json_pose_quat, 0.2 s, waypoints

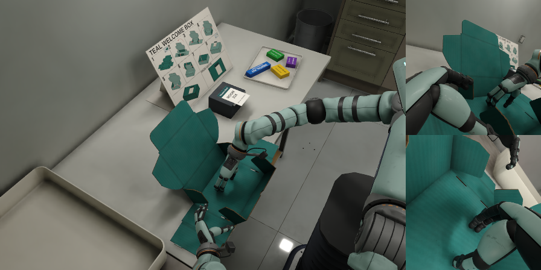R 501 96 860, 5 0 -100, 17 99 1, 49, tips 11 7 104, 17 67 105, 4 71 105. L 445 265 941, -10 -92 -37, -98 15 -10, 81, tips 12 10 103, 18 -89 104, 3 -90 105. Base. Camera 215 733 1860, 35 -58 -73, -86 -51 0
{"right": {"position": [0.501, 0.096, 0.860], "rotation": [0.027, 0.086, 0.996, 0.002], "gripper": 0.049, "thumb": [0.011, 0.007, 0.104], "index": [0.017, 0.067, 0.105], "middle": [0.004, 0.071, 0.105]}, "left": {"position": [0.445, 0.265, 0.941], "rotation": [0.397, 0.518, -0.646, 0.395], "gripper": 0.081, "thumb": [0.012, 0.010, 0.103], "index": [0.018, -0.089, 0.104], "middle": [0.003, -0.090, 0.105]}, "base": [0.000, 0.000, 0.000]}

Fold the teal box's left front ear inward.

{"right": {"position": [0.502, 0.095, 0.849], "rotation": [0.026, 0.087, 0.996, 0.006], "thumb": [0.013, 0.009, 0.105], "index": [0.018, 0.070, 0.106], "middle": [0.004, 0.071, 0.106]}, "left": {"position": [0.469, 0.238, 0.950], "rotation": [0.422, 0.528, -0.591, 0.441], "gripper": 0.080, "thumb": [0.013, 0.010, 0.103], "index": [0.018, -0.090, 0.104], "middle": [0.003, -0.089, 0.105]}}
